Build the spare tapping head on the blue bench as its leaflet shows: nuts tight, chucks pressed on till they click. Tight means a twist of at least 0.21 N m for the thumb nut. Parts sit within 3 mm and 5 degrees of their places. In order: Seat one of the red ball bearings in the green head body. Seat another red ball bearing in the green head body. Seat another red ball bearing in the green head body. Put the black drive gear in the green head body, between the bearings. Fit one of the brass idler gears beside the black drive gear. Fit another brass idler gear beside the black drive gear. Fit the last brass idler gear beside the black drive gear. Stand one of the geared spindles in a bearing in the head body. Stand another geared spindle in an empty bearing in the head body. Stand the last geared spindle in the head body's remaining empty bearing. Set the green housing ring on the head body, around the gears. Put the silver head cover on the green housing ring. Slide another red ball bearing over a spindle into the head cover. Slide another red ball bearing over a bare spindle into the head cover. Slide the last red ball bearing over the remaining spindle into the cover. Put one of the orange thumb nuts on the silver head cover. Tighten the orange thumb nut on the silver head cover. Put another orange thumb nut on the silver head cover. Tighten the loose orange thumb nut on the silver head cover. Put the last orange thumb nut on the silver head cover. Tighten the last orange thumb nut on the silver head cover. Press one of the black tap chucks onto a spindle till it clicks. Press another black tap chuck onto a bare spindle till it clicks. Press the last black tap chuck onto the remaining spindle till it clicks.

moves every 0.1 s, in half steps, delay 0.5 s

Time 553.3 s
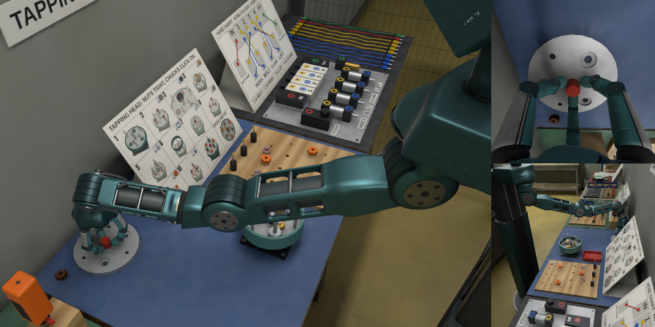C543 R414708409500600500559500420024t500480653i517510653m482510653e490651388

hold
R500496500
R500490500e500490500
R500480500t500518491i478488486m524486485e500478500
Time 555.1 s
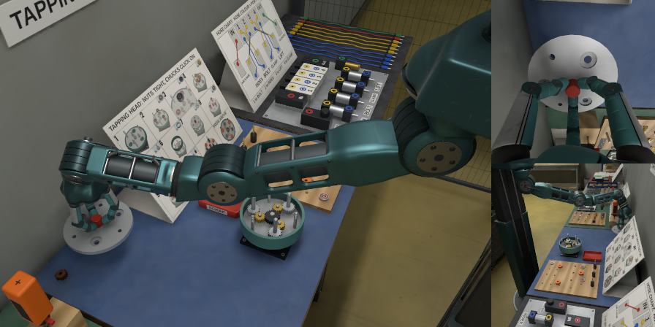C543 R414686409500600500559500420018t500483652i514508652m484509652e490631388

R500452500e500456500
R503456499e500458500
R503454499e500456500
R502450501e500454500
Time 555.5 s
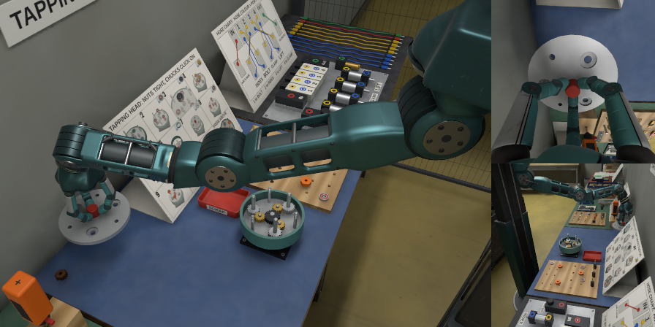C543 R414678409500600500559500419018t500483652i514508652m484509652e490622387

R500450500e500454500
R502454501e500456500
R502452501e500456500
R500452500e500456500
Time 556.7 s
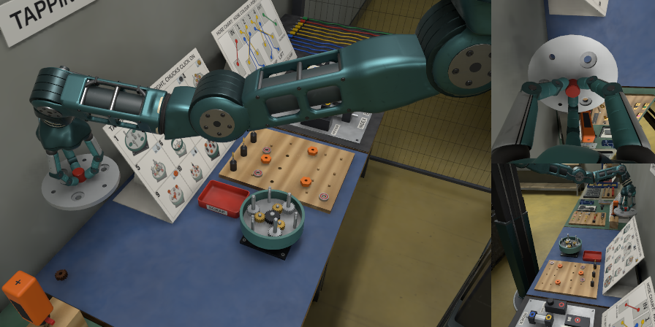C543 R414650409500600500559500420018t500483652i514508652m484509652e490594388

Ri472485480m530482478
R510496501i472485480m530482478
R530502503i471485480m530482478
R557510505i471485480m530482478
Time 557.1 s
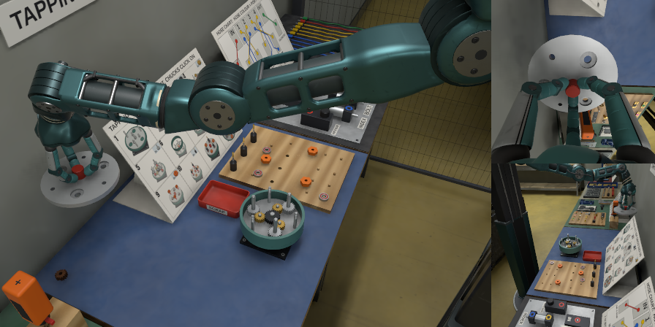C543 R414649409500600500559500420018t500483652i514508652m484509652e490591387

R579516508500502500500i471485480m530482478
R591516510i472485480m530482478
R602518509i472486480m530482478
R606520510i472486480m530482478
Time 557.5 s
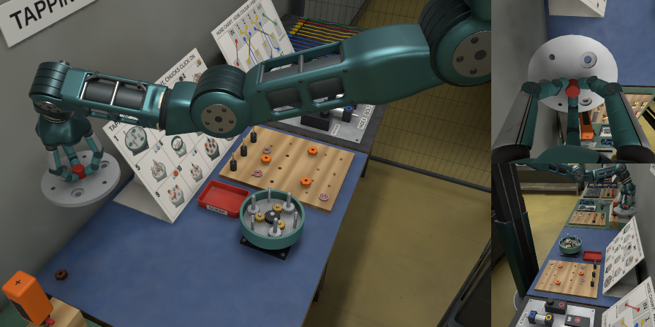C543 R415649409500600500559500419018t500483652i514508652m484509652e491593387

R608522511501502498500i471486480m530482478
R606522510i471486480m530482478
R606522508499502497500i471486480m530482478
R608522509i471486480m530482478
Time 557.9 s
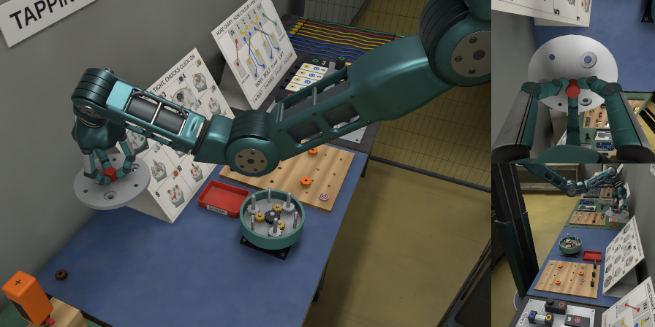C543 R432653411499600500559501419018t500483652i514508652m484509652e503614388

R608522511t499523487i471486480m530482478
R608524511500502500500t499523487i471486480m530482478
R608524511t499523487i471486480m530482478
R606522510501502498500t499523487i471486480m530482478
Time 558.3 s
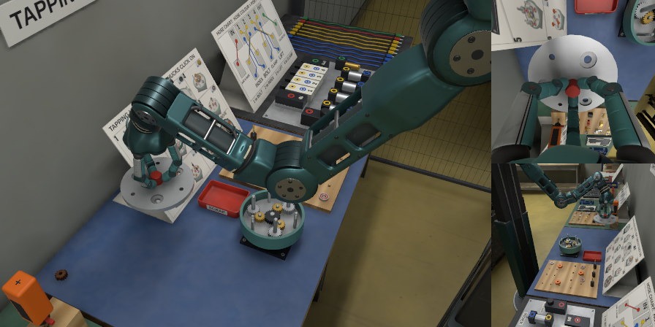C543 R455658413499600500558501418017t500483652i514508652m484509652e520631388

R604522510t499523487i471486480m530482478
R606522508t499523487i471486480m530482478
R606524508500502500500t499523487i471486480m530482478
R600526509t499523487i471486480m530482478
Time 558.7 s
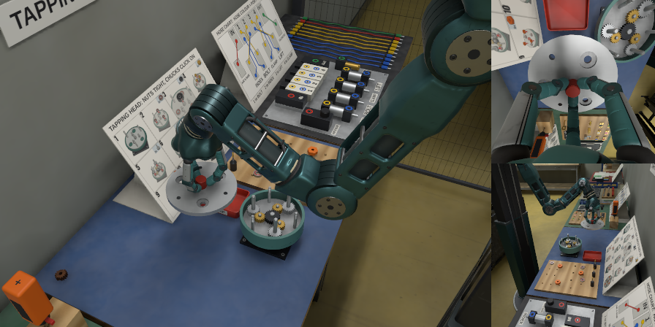C543 R478664415499600500557500418017t500483652i514508652m484509652e539641387

R575532507501502498500t499523487i471486480m530482478
R545536504t499523487i471486480m530481478
R518524502t499523487i471486480m530481478
Rt499523487i471486480m530481478
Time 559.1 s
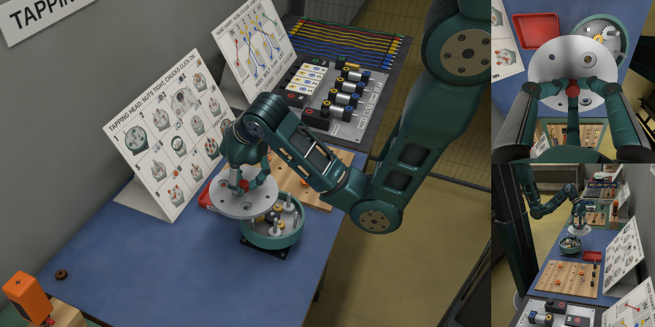C543 R501669417500600500556500417017t500483652i514508652m484509652e560647382

R500498500t499523487i471486480m530481478
Rt499523487i471486480m530481478
Rt499523487i471486480m530481478
R500500500500502500500t499523487i471486480m530481478
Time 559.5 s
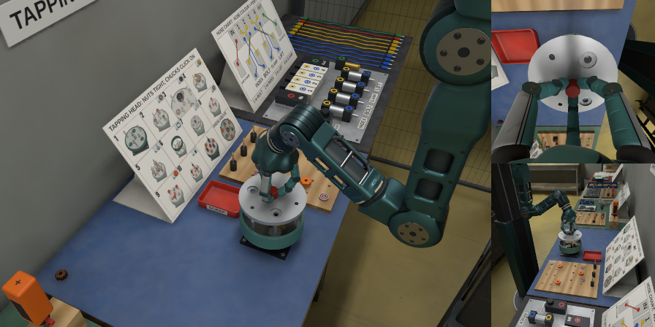C543 R515676419500600500555500417017t500483652i514508652m484509652e576647375

R500506500500504500500t499523487i471486480m530481478
R500508500t499523487i471486480m530481478
R501508498t499523487i471486480m530481478
R500508500t499523487i471486480m530481478
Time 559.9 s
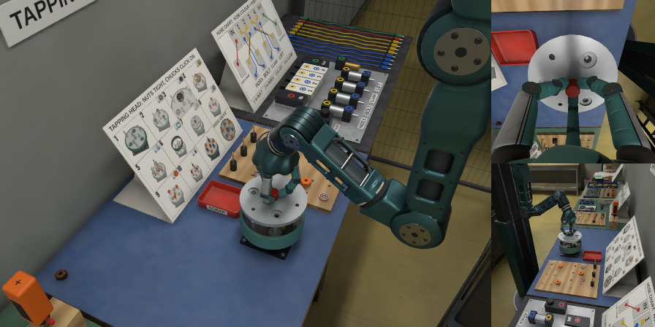C543 R515677419500600500555500417017t500483652i514508652m484509652e577647375

R500508500t499523487i471486480m530481478
R502508501t499523487i471487480m530481478
R501508498t499523487i471487480m530481478
R501508498t499523487i471487480m530481478
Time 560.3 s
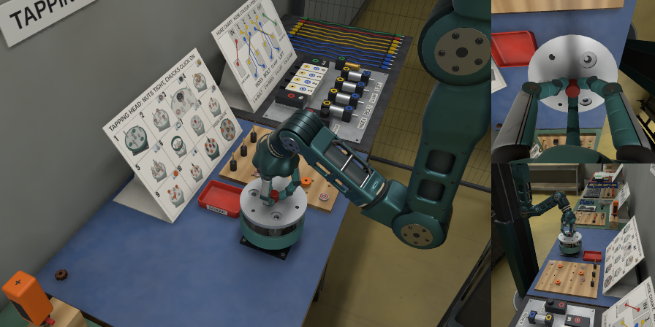C543 R515679419500600500554500416017t500483652i514508652m484509652e578647374

R500508500t499523487i471487480m530481478
R502508501t499523487i471487480m530481478
R502508501t499523487i471487480m530481477
R500508500t499523487i471487480m530481477
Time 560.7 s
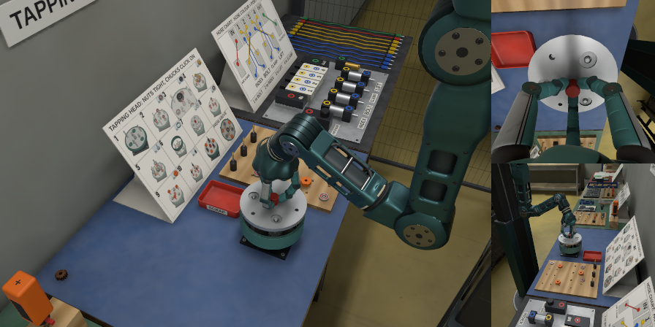C543 R515681419500600500554500416017t500483652i514508652m484509652e578647374

R500508500t499523487i471487480m530481477
R500508500t499523487i471487480m530481477
R501508498t499523487i471487480m530481477
R501506498t499523487i471487480m530481477
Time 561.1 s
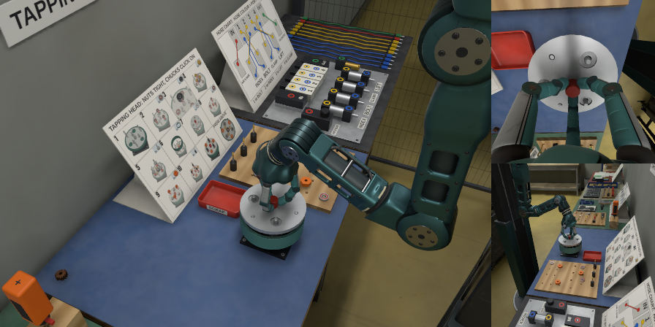C543 R515684419500600500554500416017t500483652i514508652m484509652e579647373

R500504500t499523487i471487480m530481477
R500502500t499523487i471487480m530481477
Rt499523487i471487480m530481477
Rt499523487i471487480m530481477
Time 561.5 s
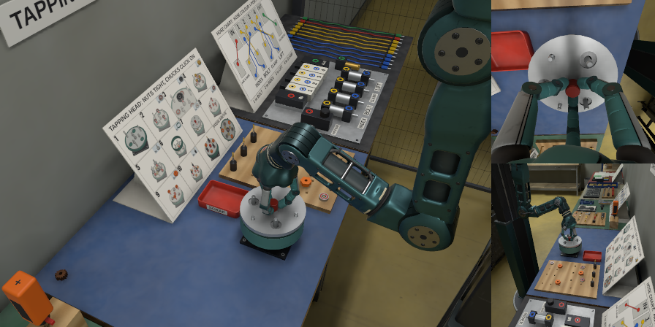C543 R515686419500600500554500416017t500483652i514508652m484509652e580647373

Rt499523487i471487480m530481477
Rt499523487i471487480m530481477
R500500500t499513494i483492491m518489490
Rt500501499i498499499m502499499
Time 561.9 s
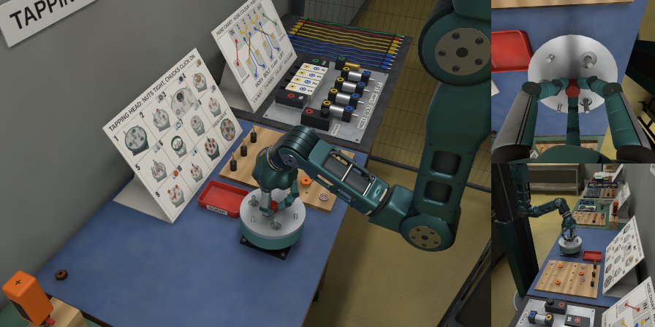C543 R515688419500600500554500416017t500483652i514508652m484509652e581647373

Rt500499500i501500500m499500500
Rt500499500i501501500m499501500
Rt500499500i501501500m499501500
Rt500498500i502501500m498501500
Rt500497499i502501499m498501499
hold
Rt500498500i502501500m499501500
Ri502501501
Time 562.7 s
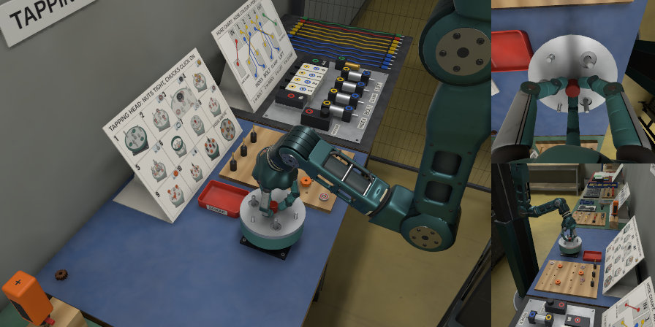C543 R515688419500600500554500416022t500481652i516509652m482510653e580647373

Rt500499501
hold
Ri501501500
hold
hold
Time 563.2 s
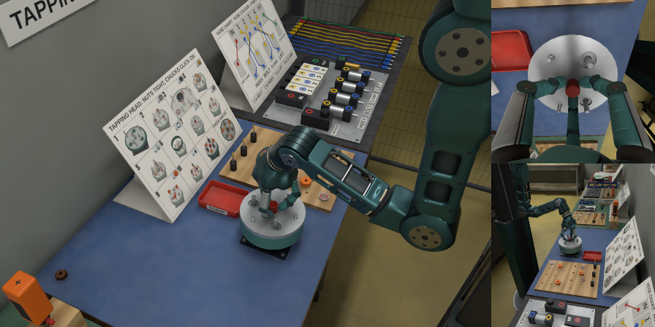C543 R515688419500600500554500416028t500477652i519511652m480512652e580647373

R502478501500504500500
R501454503500508500500t500497500i502501500m498501500
R499440510500510500500
R499440523498510499500t500498500i502501500
R499462548498510499500
R500492573500510500500
R499514590500510500500
R499524596500510500500
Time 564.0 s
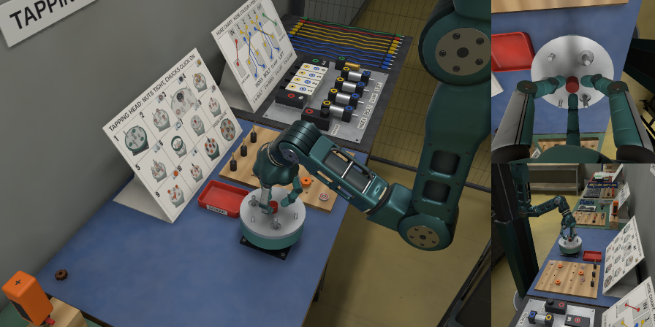C543 R515683419500600501551501414031t500476652i520512653m480512653e579647374

R500526599501510498500
R500526599503510499500
R500528599502510501500
R500528599502510501500
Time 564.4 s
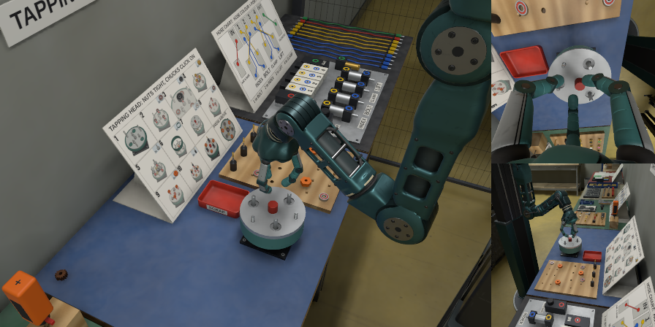C543 R515675428500600500545500410035t500474653i522513653m478513653e571647378

R500528599502512501500
R498526598502510501500
R498528598502510501500
R498528598502510501500
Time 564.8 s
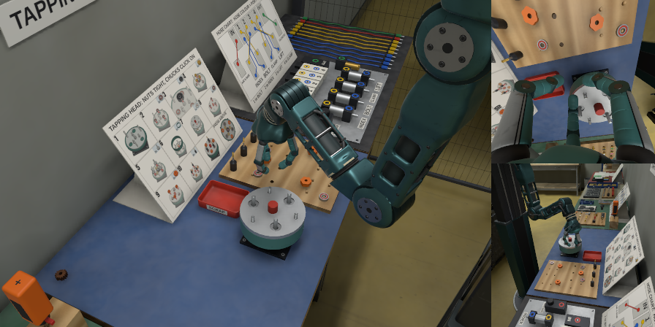C543 R515680450500600499538499407035t500474653i522513653m478513653e562647388

R499534590504510501500
R500542580504510501500
R499550550503510499500
R499548523503510499500
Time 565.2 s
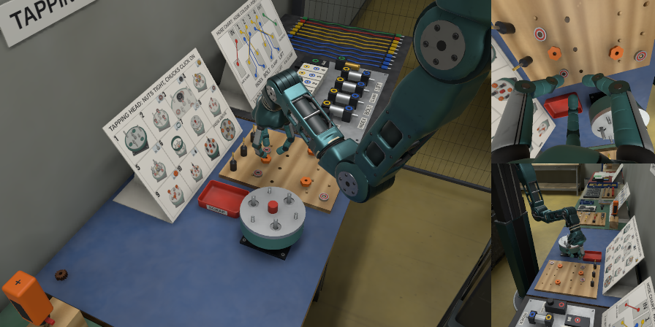C543 R515686471500600499530499405035t500474653i522513653m478513653e556643401

R496532505502506501500
hold
hold
R501500498
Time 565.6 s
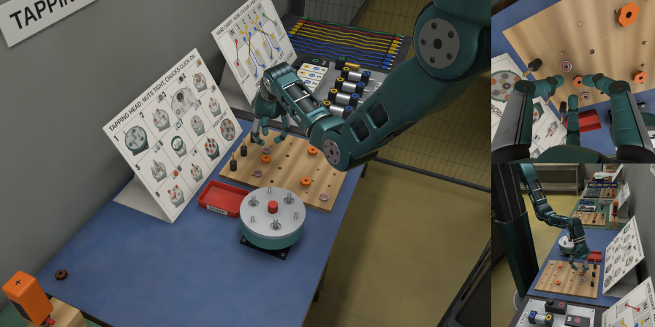C543 R515694490500600499523499403035t500474653i522513653m478513653e551637415

R500502500
R500510500
R500518500
R500524500
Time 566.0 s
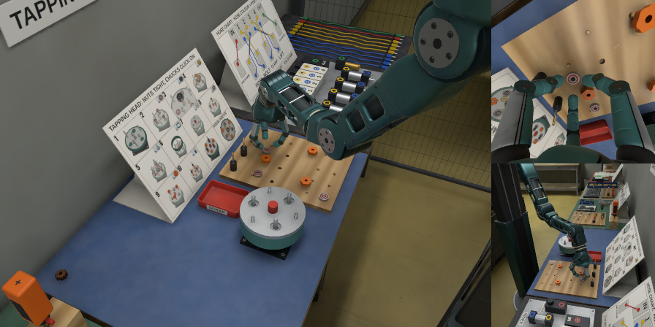C543 R515701494500600499518499402035t500474653i522513653m478513653e549634419

R500526500
R500520500
R500512500
R500506500
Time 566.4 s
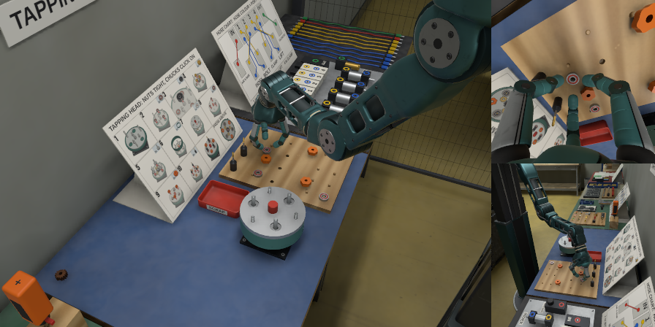C543 R515701494500600500518500402035t500474653i522513653m478513653e549635418

hold
hold
Rt500503500i497498500m503499500
Rt500505500i495497500m504497500
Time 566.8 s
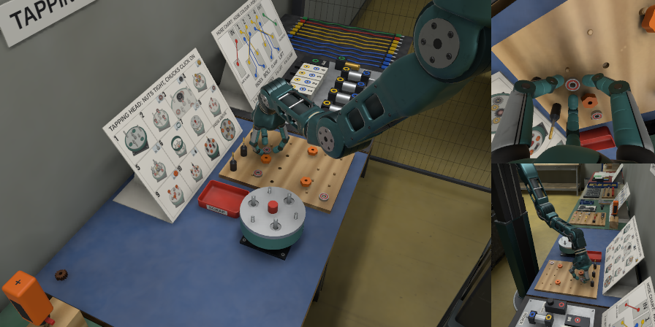C543 R515706494500600500518500402035t500474653i522513653m478513653e549634419

Rt500505500
Rt500505500i495497500m505497500
Rt500505500i495497500m505497500
Rt500505500i495497500m505497500
Rt500503499i496498498m504498498
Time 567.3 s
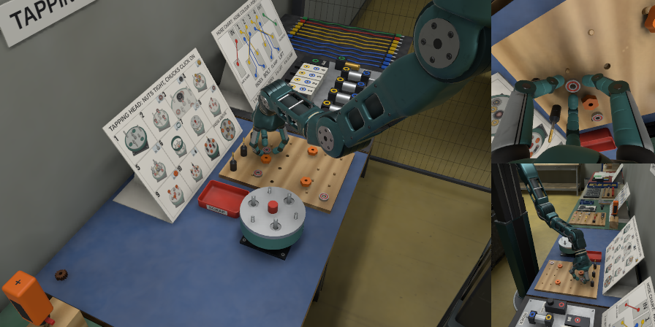C543 R515707494500600500518500402032t500476653i521512653m479512653e548634420

Rt500508496i490494494m510494494
Rt500512493i484491490m516491490
Rt500513493i484491490m516491490
Rt500507497i491495496m509495496
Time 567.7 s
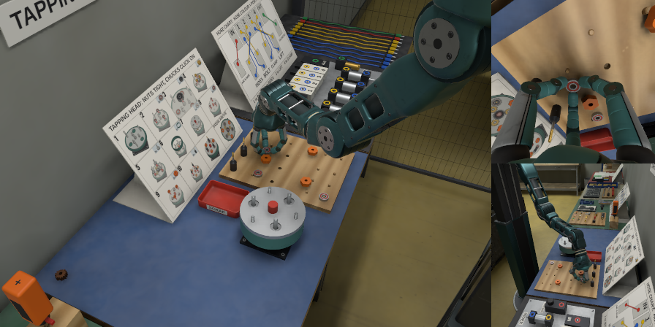C543 R515707494500600500518500402022t500481653i517510653m483510653e548634420

Rt500505498i492495496m508495496
Rt500506497i491495495m509495495
Rt500507497i490494495m510494495
Ri489493494m511494494
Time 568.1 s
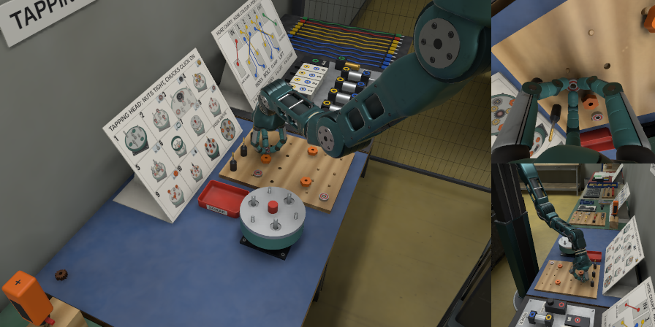C543 R515707494500600500518500402011t500486650i512507650m488507650e548634420

R501502498t500509496i488493493m512493493
R501484498500494500500
R498460493500488500500
R494440473500488500500
R492434445500488500500
R489444421500486500500
R485460407498486499500
R483468402498486499500
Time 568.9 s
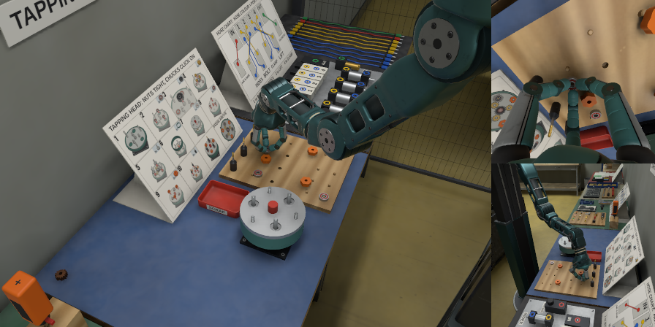C543 R515704493500600500521500402011t500486651i512507651m488507650e549634419

R482468404498486499500
R485468403498486499500
R485466403498488499500
R485466403498488499500
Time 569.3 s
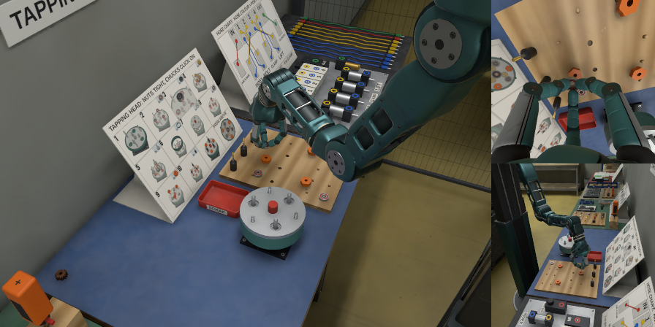C543 R513692480500600501531501405011t500486651i512507651m488507650e552640409

R485468403498486499500
R485468403498486499500
R484470405498486499500
R485476409497488501500
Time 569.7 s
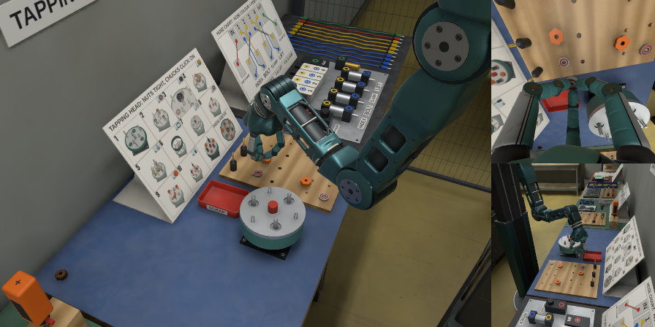C543 R510685460500600501540501409011t500486651i512507651m488507650e557645395

R485486420497488501500
R490510444498486499500
R494528471498486499500
R497524489
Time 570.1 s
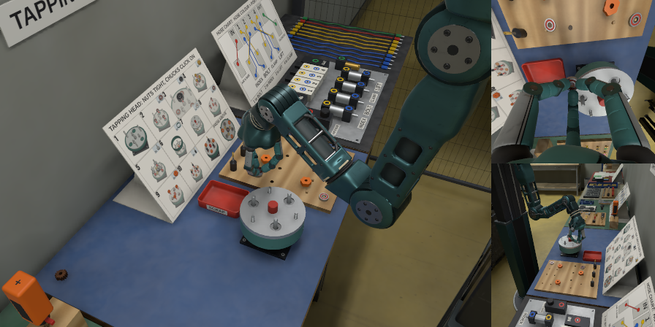C543 R507677439500600501549501413011t500486651i512507651m488507650e562647386

hold
hold
hold
R500502500
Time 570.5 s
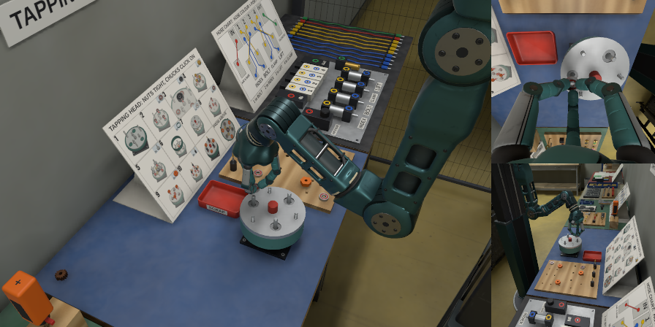C543 R504677424500600501558500418011t500486651i512507651m488507650e566647381

R499504502
R499508502
R499510502
R500510500
R501510498
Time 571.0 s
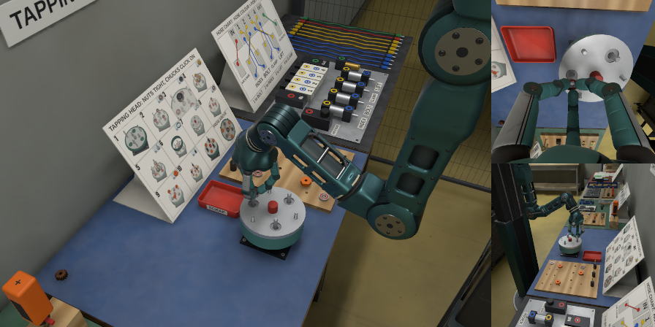C543 R504679423500600500560500420011t500486651i512507651m488507650e568647380

R501508498
hold
hold
hold
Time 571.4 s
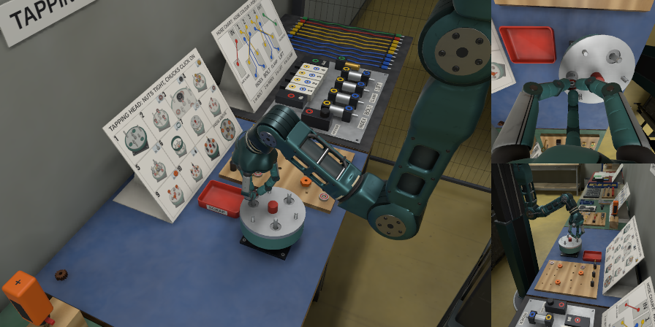C543 R504680424500600500559500420011t500486651i512507651m488507650e568647380

R500510500499500504500
R501520498500500506500
R503522499499500508500
R503520499499500510500
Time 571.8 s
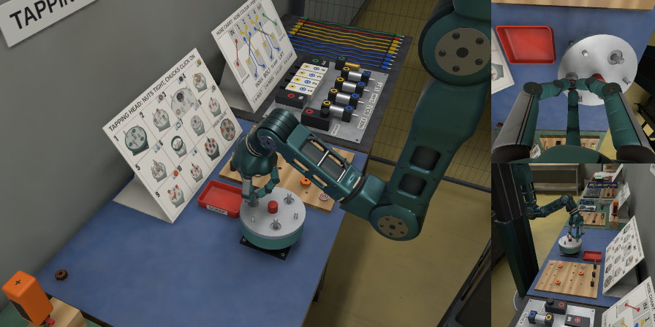C543 R504682423500600500559500420011t500486651i512507651m488507650e569647379

R504514501
R506508502
R501504504494500494500
R496502505489498488500
